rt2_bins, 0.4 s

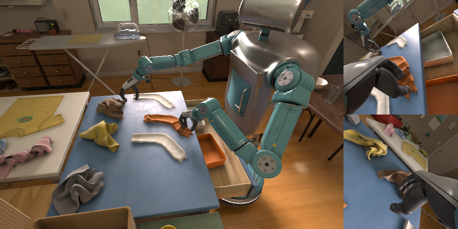R 702 -166 187, 0 0 -100, 100 6 0, 45, tips 15 17 124, 21 77 125, 4 77 125. L 414 89 158, 2 -3 -100, -55 83 -3, 28, tips 15 -25 124, 21 -68 125, 4 -69 125. Base. Camera 604 742 785, -12 -77 -63, -99 15 1

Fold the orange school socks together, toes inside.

0 128 128 128 128 128 128 136 128 128 128 128 128 128 128 128 128 132 124 114 128 128 119 181 128 128 128 128 128 128 128 128 128 128 128 128
